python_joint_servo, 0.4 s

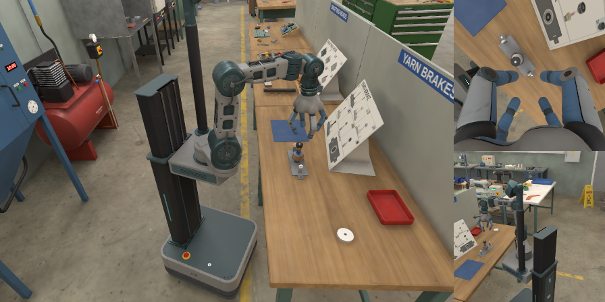R joints 40 -76 -1 97 4 80 93, 465 87 223, 7 4 -100, 49 -87 0, 63, tips 0 -41 158, 41 0 158, 0 41 158, -41 0 158. Torso joints 580. Base. Camera 561 -870 827, -34 72 -61, 92 40 -4
arm.servo_j([0.696, -1.327, -0.025, 1.689, 0.063, 1.399, 1.629])
arm.gripper.move(0.063)
arm.move_thumb(0.000, -0.041, 0.158)
arm.move_index(0.041, 0.000, 0.158)
arm.move_middle(0.000, 0.041, 0.158)
arm.move_ring(-0.041, 0.000, 0.158)
torso.move(0.580)
base.move(0.000, 0.000, 0.000)

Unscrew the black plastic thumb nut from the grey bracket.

arm.servo_j([0.611, -1.370, 0.068, 1.753, -0.012, 1.318, 1.688])
arm.gripper.move(0.064)
